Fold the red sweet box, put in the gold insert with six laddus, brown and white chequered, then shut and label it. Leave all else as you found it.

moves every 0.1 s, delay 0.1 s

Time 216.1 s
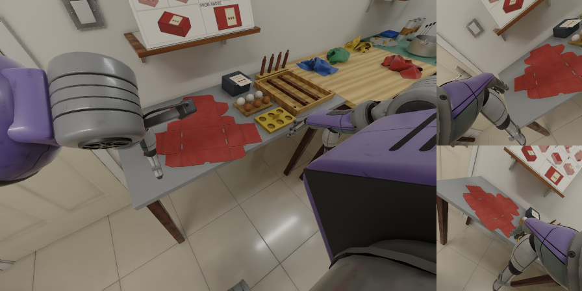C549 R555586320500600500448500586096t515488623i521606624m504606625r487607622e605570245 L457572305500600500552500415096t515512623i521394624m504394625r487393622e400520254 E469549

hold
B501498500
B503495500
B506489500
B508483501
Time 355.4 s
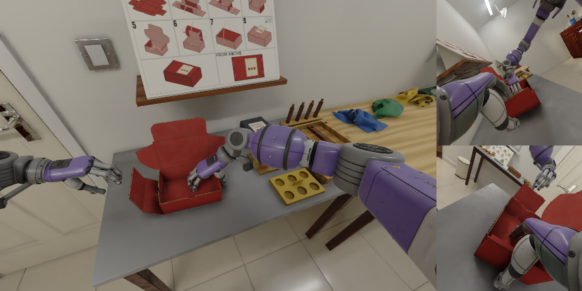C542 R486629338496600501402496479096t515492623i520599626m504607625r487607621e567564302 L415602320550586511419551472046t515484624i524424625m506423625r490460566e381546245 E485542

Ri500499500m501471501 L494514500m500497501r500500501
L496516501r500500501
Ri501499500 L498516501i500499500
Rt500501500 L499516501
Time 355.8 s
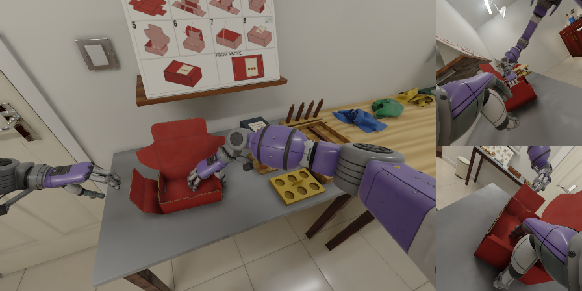C542 R486629338496600501402496479096t515492623i520599626m504607625r487607621e567564302 L413609319550586511419551472047t515484624i524422625m506422625r490460566e382550247 E485542

Ri501498501 L499516501
Ri500497501 L499512501
hold
Ri500498500 L500502502
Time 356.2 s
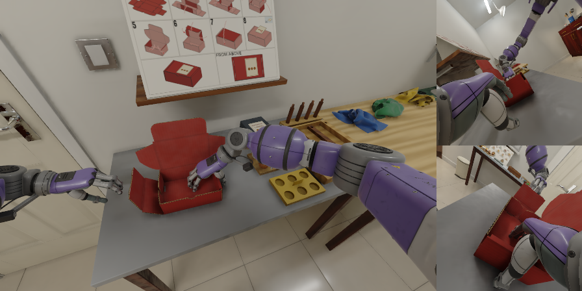C542 R486629338496600501402496479096t516492623i521598626m504607625r487607621e567564302 L412613319550586511419551472047t515484624i523422625m506422625r490460566e384553248 E485542

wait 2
Ri500497501
Ri500498501
Ri500497501m501473502
hold
Ri500498500m500474502
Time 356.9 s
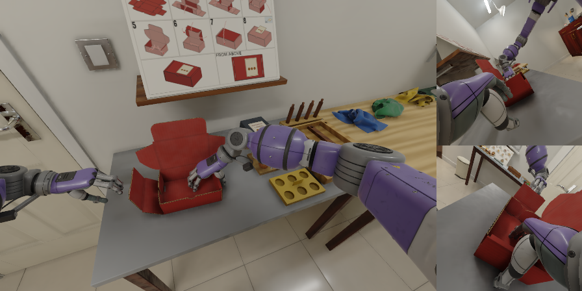C542 R486629338496600501402496479094t516492623i521598626m504604625r487607621e567564303 L412613319550586511418551472047t515484624i523422625m506422625r490460566e384553248 E485542

Rm500475502
Ri500499500m500476503
Ri500498501
hold
Ri500498500m500477503
Ri500499500
Rt499500500m500478503
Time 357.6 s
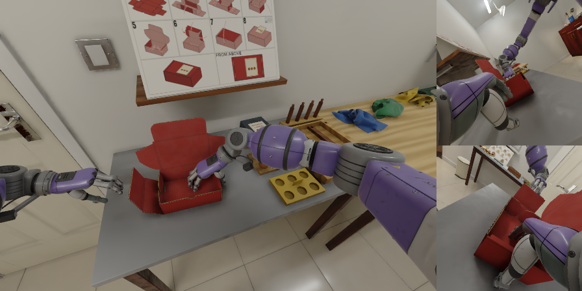C542 R486629338495600501402496479093t516492623i521597627m504604625r487607621e567564302 L412613319550586511418551472047t515484624i523422625m506422625r490460566e384553248 E485542

hold
Ri500500499
Ri500500499m500479503
Ri500501500
Ri500505500m500480503
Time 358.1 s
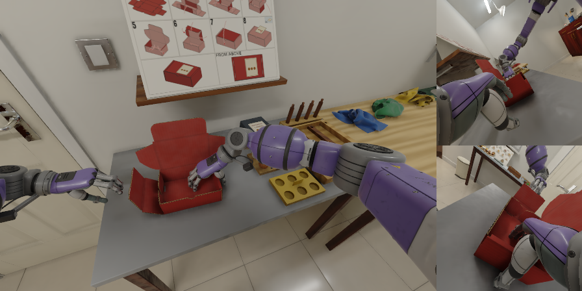C542 R486629338495600501402496479093t515492623i521597626m504604626r487607621e567564303 L412613319550586511418551472047t515484624i523422625m506422625r490460566e384553248 E485542

Ri500507499
Ri500506498
Rm500481503 L504501502
L516501506
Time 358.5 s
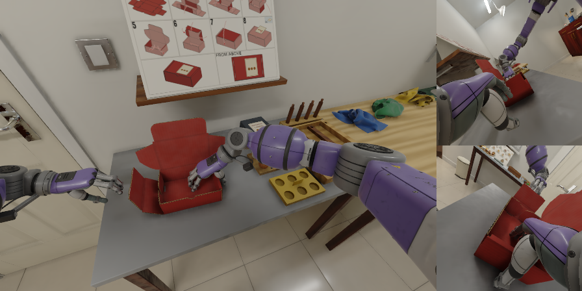C542 R486629338496600501402496479096t515492623i521603625m504605626r487607621e567564303 L413613319550586511418551472047t515484624i523422625m506422625r490460566e384553248 E485542

Rt501500500m500482503 L527501510
L532500512e503496506
L532499511499499500500
Rm500483503 L530497510
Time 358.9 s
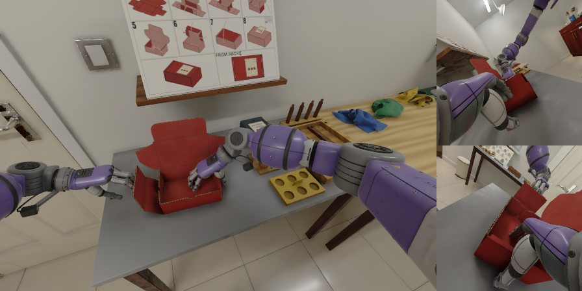C542 R486629338496600501402496479096t516492623i521601626m504605626r487607621e567564303 L424613323550586511418551472047t515484624i523422625m506422625r490460566e384552250 E485542

L529496509500500500500
L528495510
Rt499500500 L526496509
Rm499484502 L524499508
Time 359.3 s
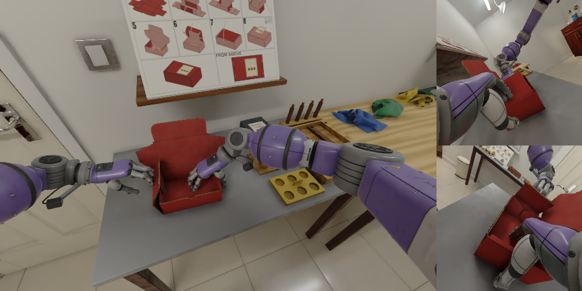C542 R486629338496600501402496479096t516492623i521601626m504605626r487607621e567564303 L438611326549586511418550472046t515484624i523423625m506422625r490460566e386551253 E485542

L522503508
Rm499485503 L520507507
L518509506500500501500
Ri501506498 L515511506499500505500
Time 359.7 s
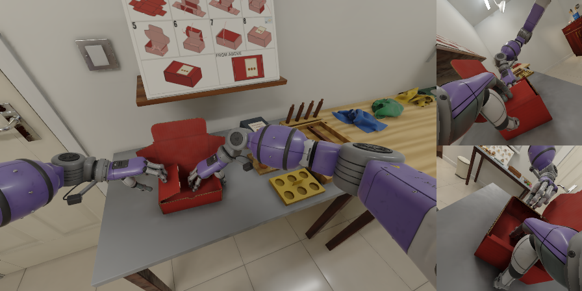C542 R486629338496600501402496479096t515492623i521601626m504605625r487607621e567564303 L446612329550586511418550472046t515484624i523422625m506424625r490460566e388552255 E485542

Ri501505498m500485503 L512512505497500509500m500498501
L510511504495501513500
Ri500502499m500485503 L508511504494501516500
Rm499486504 L505509504494501518500
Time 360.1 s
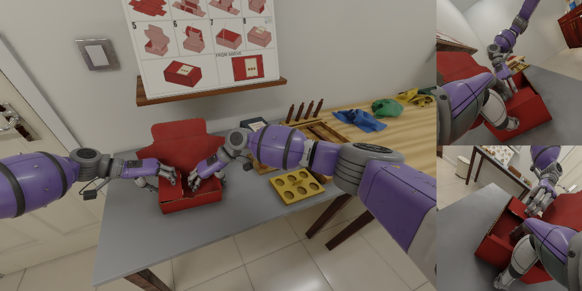C542 R486629338496600501402496479096t515492623i521602625m504605625r487607621e567564303 L451617330536593506412536470047t515484624i523422625m506421626r490460566e391550260 E485542

L503507503494501518500
L502504503495501517500
L501501503496501514500
Rt501501500m499486503 L500500502497500508500m500501500
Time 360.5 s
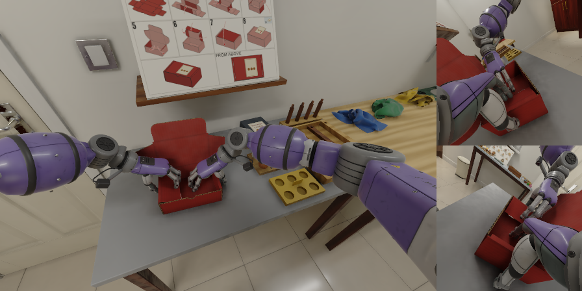C542 R486629338496600501402496479096t515491623i521602626m504606625r487607621e567564303 L451619330511599498405510470048t515484624i523422625m506421626r490460566e396540268 E485542

hold
hold
hold
Rm500487504 L500502502498501505500t500499500i500501500
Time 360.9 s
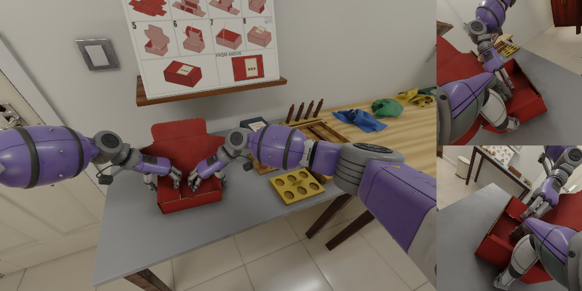C542 R486629338496600501402496479096t516492623i521601626m504605625r487607621e567564303 L451619330507600497405506469048t515484624i523422625m506421626r490460566e398536270 E485542

L500503502497501509500t500495500i500505500
L499504502497501510500
Rm499487503 L497505502497500509500t500495500i500505500
L496505501t500494499m500504499
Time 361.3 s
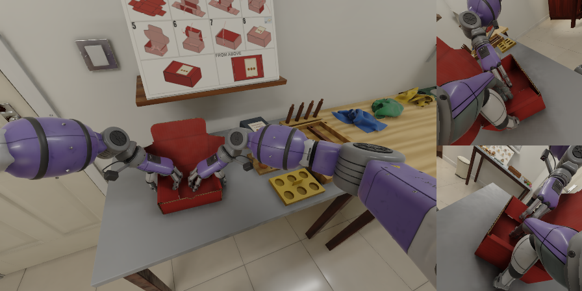C542 R486629338496600501402496479096t516492623i521601626m504606625r487607621e567564303 L450620330495600493405493471043t515481624i524426625m506421626r490460566e401532273 E485542

L496503501499500502500t501494499r500500498e499502499
L496503500t500494499i500505499m500506499
Rt499500500 L496502501r500500498
L497501501i500505499m500505499
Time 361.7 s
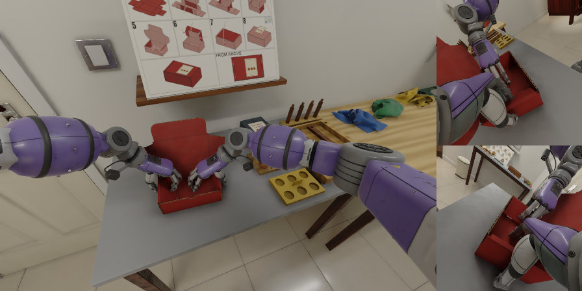C542 R486629338496600501402496479096t516492623i521601626m504606625r487607621e567564303 L449621330492599492405490471034t515475624i524427625m507425625r490460564e403532274 E485542

Rm499488503 L497501501t500497500r500500499
L497501501501500498500i499504500
L496501501501500497500i499504500m500504500
Rm499488504 Lt500498500i499505500
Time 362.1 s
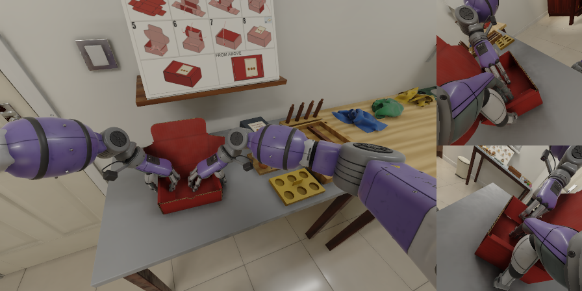C542 R486629338496600501402496479096t515492623i521601626m504606625r487607621e567564303 L448621330494600493405492471030t515472624i524429625m507427625r490460563e401532273 E485542

Ri500506498 L498501501500500499500t500498499i500506499m500504499
Lt500497499i500506499m500505499
Rt501500501i500504499
hold
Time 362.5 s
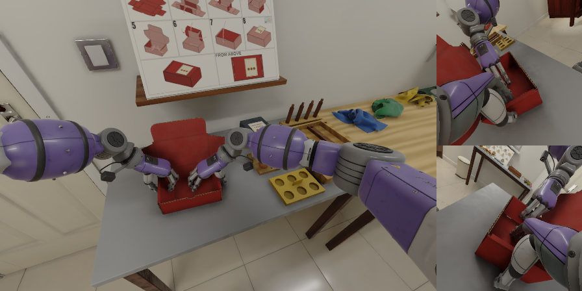C542 R486629338496600501402496479096t515492623i521606624m504606625r487607621e567564303 L448621330495600493405493471025t515470623i524431625m507430625r490460563e400533272 E485542

Lt500498500
Rt500501500
L499501502500499499500i499504499
Rm499488503 L499502501501499496500t500497500i499505499
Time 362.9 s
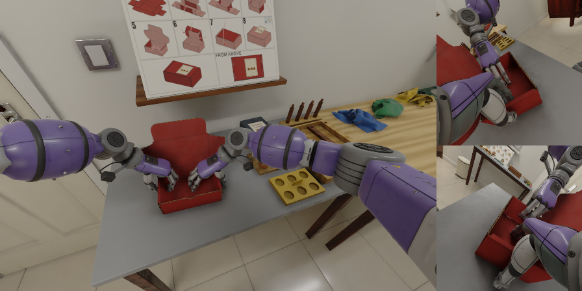C542 R486629338496600501402496479096t516492623i521606624m504607625r487607621e567564303 L448621330495600493405493471024t515470623i524432625m507430625r490460563e400533272 E485542

L497502501502500492500m499503499
L496502500503500489500t501495499i500505499m499504499r500499499
L495502500504499488500t501494498i500506499m500504499
L495502500504499487500t501493498i499507499m500505499
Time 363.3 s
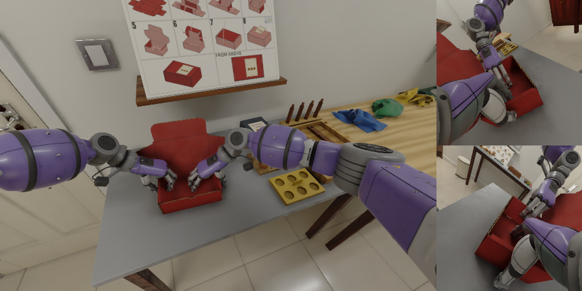C542 R486629338496600501402496479096t516492623i521606624m504606625r487607621e567564303 L447621330508600497405506470021t515468623i524433625m506431624r490459563e397538269 E485542

L495502500504499486500t500493498m500505499r500500499
Rt500501500 L496501500504499486500t500493498i499507498m500505499
L497501501504499488500t501492498i499508498m500506499r500500499
L498502501502500492500t501491498i499508498m500506498r500500499
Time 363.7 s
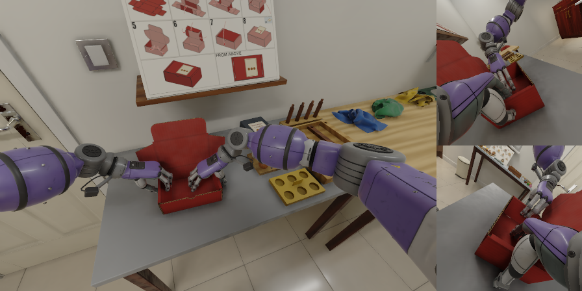C542 R486629338496600501402496479096t516492623i521606624m504606625r487607621e567564303 L447621329527596503409527469016t515465622i523435625m506434624r490459562e392547262 E485542

Lt501490497i499508498m499506498
L500501502500500499500t501489497i499509498m499507498r500500499
Lt501488496i499510497m499508497
Lt501486495i499510497m500508497r500500499
Lt502484495i499511497m500509497
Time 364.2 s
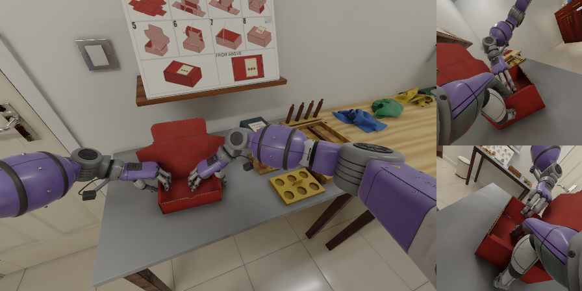C542 R486629338496600501402496479096t516492623i521606624m504606625r487607621e567564303 L447621329531595505410531470013t516465623i524437625m506436625r490459560e392550261 E485542

hold
Rm500489503 Lt502482493i498512496m499510496r500499499
Lt501486495i498509497m500508497
Lt500495499i499503499m500503499r500501500
Lt500501500i500499500m500499500r500501501
Lt500501500i500499500m500498500
Lt500502500i500498500m500498500
hold
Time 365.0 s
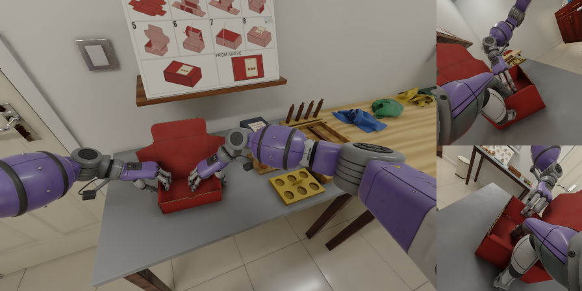C542 R486629338496600501402497479096t516492623i521606624m504606625r487607621e567564303 L447620329532595505410531470018t515467623i524434626m507433625r490459560e392550261 E485542

Lm500500499
hold
Rm499489504 L499502501499500501500i500501499
L501502502497500508500
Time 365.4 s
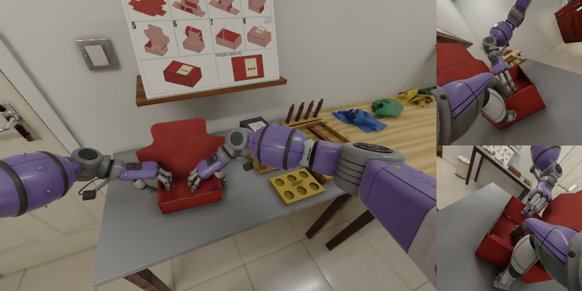C542 R486629338496600501402497479096t516492623i521606624m504606625r487607621e567564303 L447621329532595505410531470020t515468623i524433626m507432625r490459560e392550261 E485542

L504502503495501514500t500500499
L505501503495501517500
L504501503494501518500
L504501503494501518500t500503501m499500500r500501506
